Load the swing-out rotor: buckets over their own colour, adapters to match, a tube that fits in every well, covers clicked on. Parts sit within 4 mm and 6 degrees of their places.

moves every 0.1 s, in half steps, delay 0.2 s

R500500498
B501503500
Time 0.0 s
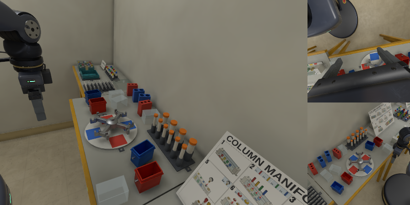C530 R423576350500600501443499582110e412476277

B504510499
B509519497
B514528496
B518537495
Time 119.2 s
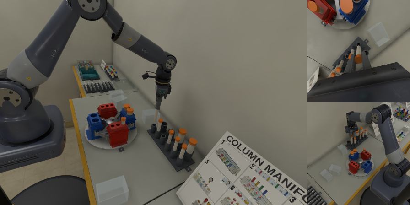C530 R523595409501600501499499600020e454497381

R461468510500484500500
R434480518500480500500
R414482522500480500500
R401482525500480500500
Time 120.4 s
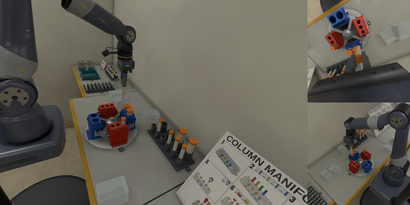C530 R472579424501600501460500592020e416479374

R459512510502484502500
R480528504500490502500
R494540499
R500536498
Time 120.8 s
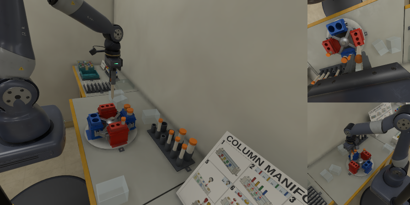C530 R461582427500600501450499586020e413478373

R500520498
R500508498
hold
hold
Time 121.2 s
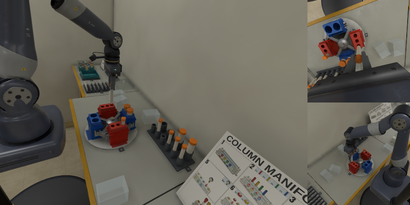C530 R461587427500600501450499586020e415479376

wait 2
R500504500502500498500
R502508500
R502510500
R500512498
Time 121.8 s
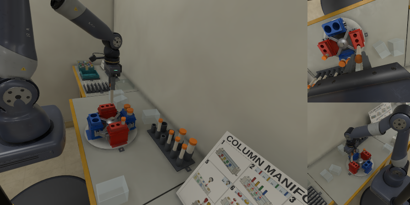C530 R461588427501600502450499586020e415479376

R500522498
R500534498
R498554498
R498568498
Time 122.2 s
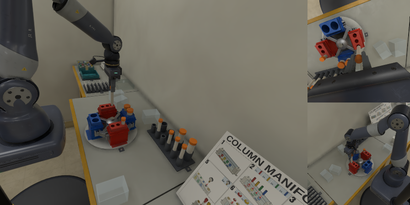C530 R462592427501600502450499586020e417479377

R500568498
R500556498
R500540498
R498526498
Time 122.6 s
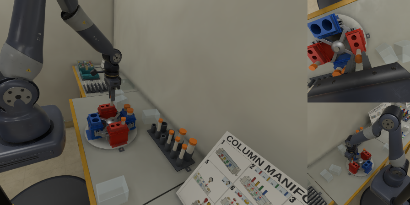C530 R462607427501600502450499586020e425484386

R498512498
R500504498
R500502498
hold
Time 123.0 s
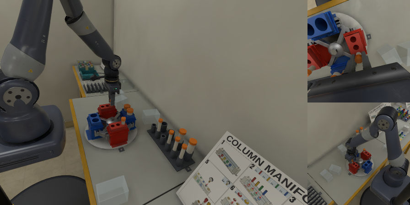C530 R462611427501600502450499586020e427485388

hold
R500500498500500500513
hold
hold
hold
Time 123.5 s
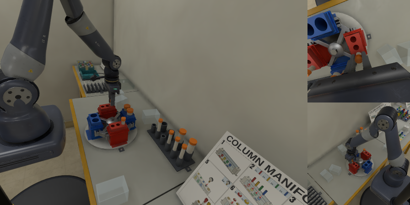C530 R462611427501600502450499586029e427485388

hold
hold
hold
hold
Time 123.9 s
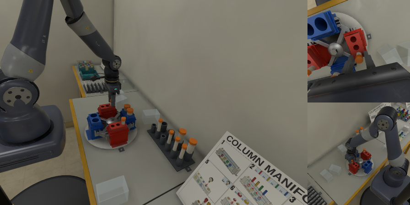C530 R462612427501600502450499586033e427485388

hold
R500472500
R500448498
R504438496
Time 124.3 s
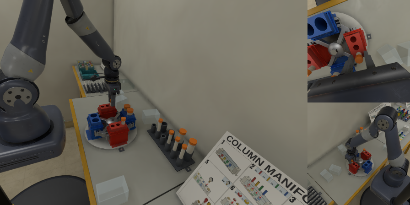C530 R462611427501600502450499586033e427485388

R513448493
R540466484
R567486472
R586498464
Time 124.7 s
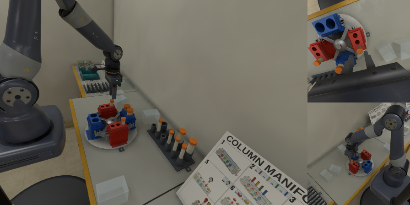C530 R465599425501600502450499586033e422481381

R592504460
R594506458
R594508460
R596508461
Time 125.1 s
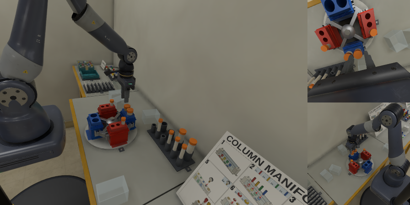C530 R482599418500600502450499586033e429484381

R592508460
R594510460
R590510462
R594512460
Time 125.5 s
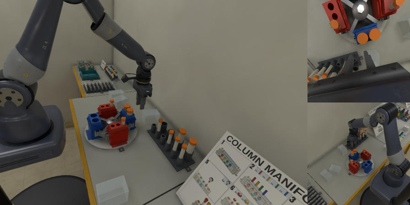C530 R505601409500600502450499586033e445491380

R590512462498500500500
R571512468
R548512478
R527510486
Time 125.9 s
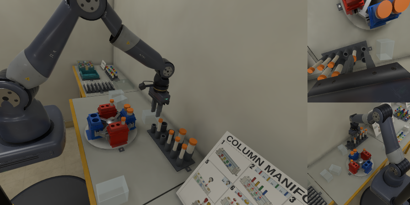C530 R524604401500600501450499586033e457499378

R515508493
hold
hold
hold
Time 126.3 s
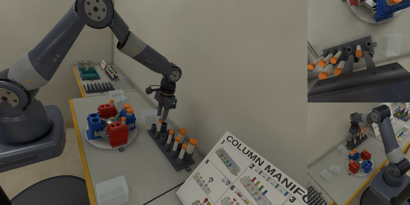C530 R529606399500600501450500586033e460502378

hold
hold
R498500500
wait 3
R498510498
R498524498
R498532498
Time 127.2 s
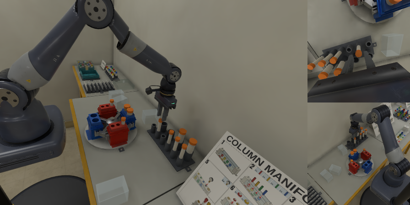C530 R529606400501600501450500586033e460502378

R498530498
R498522498
R498514500
hold
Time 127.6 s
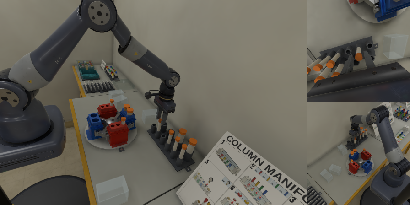C530 R528613399500600501450500586033e463505378

hold
R500498498500498498482
hold
hold
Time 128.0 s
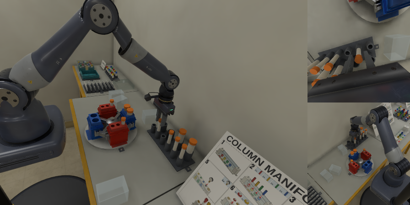C530 R528614400500600501450500586033e463505379

hold
hold
hold
R498498500500500500494
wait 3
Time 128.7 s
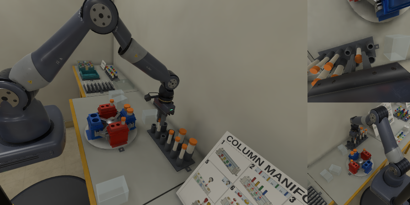C530 R529614400501600501449500586020e463505379

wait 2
R498470498
R498442498
R498420498
R496416498
R482430494
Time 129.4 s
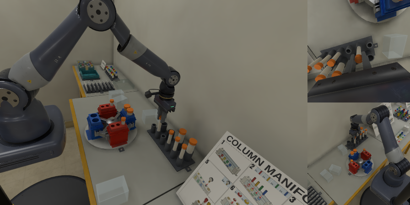C530 R528608399501600501449500586020e461502378

R463446491
R437452484
R420450479
R410448478
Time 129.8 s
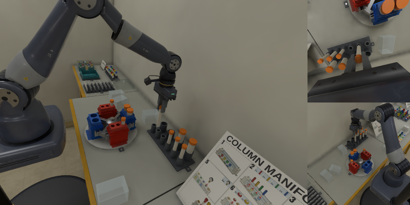C530 R523592398501600501449500586020e449492374

R408448477
R408448475
R410452476
R408454475500502502500
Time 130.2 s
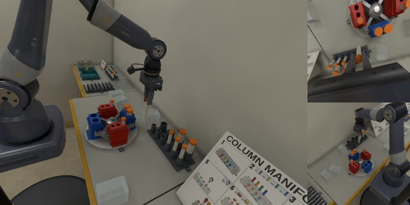C530 R504581393502600501449500586020e430482369

R410458476
R420470479
R437492482
R463530491
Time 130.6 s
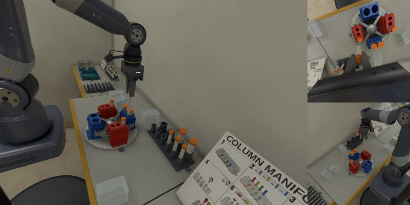C530 R487573389502600501450500586020e414477363

R488560497
R500568500
R500558498
R500538498
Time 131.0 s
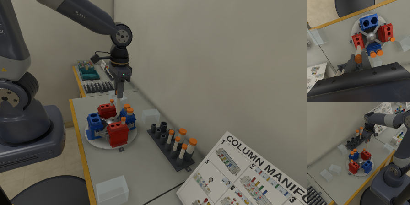C530 R478580387501600501450500586020e411476363

R500520500
R500508500
hold
hold
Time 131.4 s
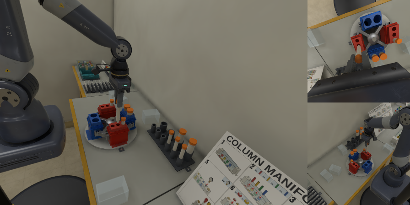C530 R478587387501600501450500586020e414477364

hold
hold
hold
R502500498
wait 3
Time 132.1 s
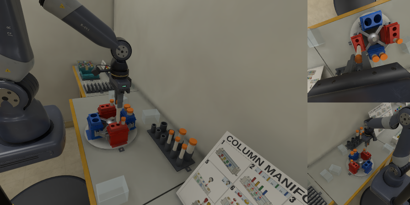C530 R478587387501600501450500586020e415477364

R502504500
R502508500
R502510500500498498500
R500514500
R498522500500500500500
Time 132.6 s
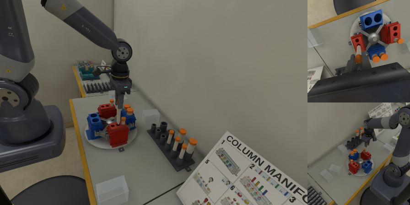C530 R479589387501600501449500586020e416477364

R498534500
R498554498
R500568498
R500568498
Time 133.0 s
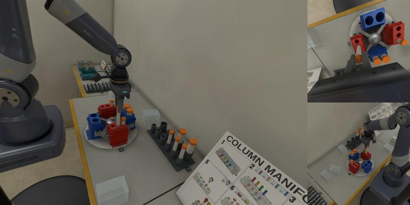C530 R479595387501600501449500586020e419478365

R500558500
R498542500
R498526500
R500512498
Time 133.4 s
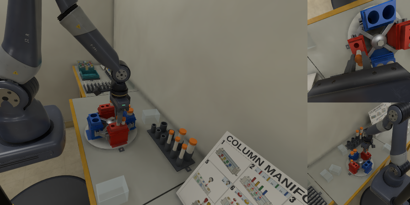C530 R479610387501600500449500586020e432482370

R500506498
hold
hold
R500502500500500500513
hold
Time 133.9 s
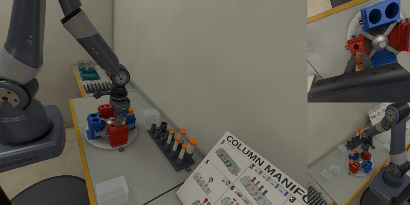C530 R479611387501600501449500586020e433483370

hold
hold
hold
hold
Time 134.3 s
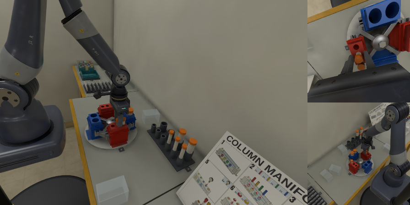C530 R479612387501600500449500586033e433483371

R500472500
R500448498
R504440498
R516452497
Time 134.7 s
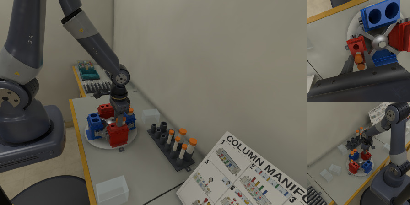C530 R479610387501600501449500586033e432482370

R547470494
R575488489
R594500487
R600504487
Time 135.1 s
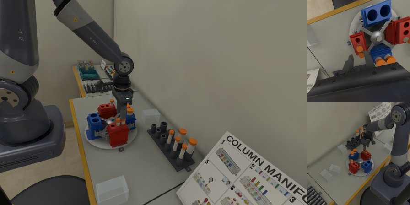C530 R486599386501600501449500586033e430481368

R604506487
R600508487
R602510487
R600512487
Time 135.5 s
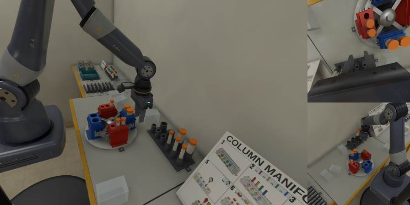C530 R508600383501600501449500586033e445489368

R600512487
R596512487500500500500
R577512489
R555512493
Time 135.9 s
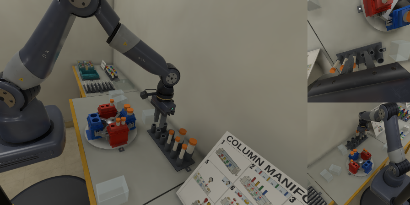C530 R527602381501600501449500586033e457497368

R530510497
R514508497
R504504498
hold
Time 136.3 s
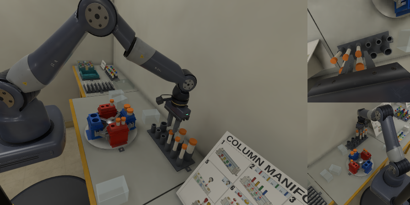C530 R540606379500600500449500586033e466506368

hold
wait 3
R496498500
hold
hold
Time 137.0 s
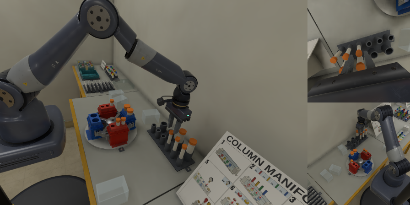C530 R540606379501600500449500586033e467506368

hold
R498510498
R498524498502502500500
R498532498
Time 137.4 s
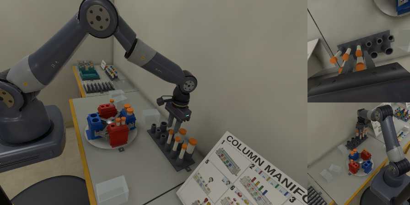C530 R540607379501600500449500586033e467507368

R498530498500500500500
R498522500
R498514500
hold
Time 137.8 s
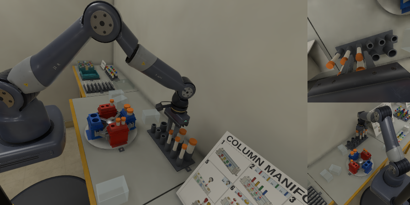C530 R540613379500600501450499586033e469509368

hold
R498498500500500500482
hold
hold
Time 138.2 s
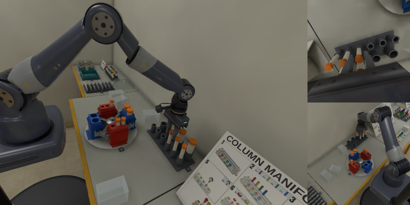C530 R540614379500600501450499586033e469510369

hold
hold
hold
R498498498500500500494
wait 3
R498470500
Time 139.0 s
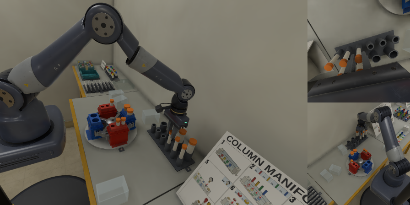C530 R540614379500600501450499586020e469510368

R500438500
R500414500
R494414501
R477430510
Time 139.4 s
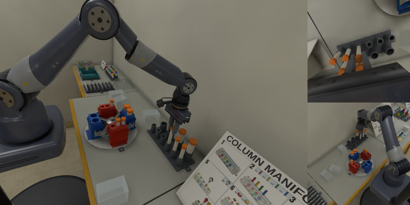C530 R540606379500600501450499586020e467507368

R456452522
R433466534
R414466542
R405466548
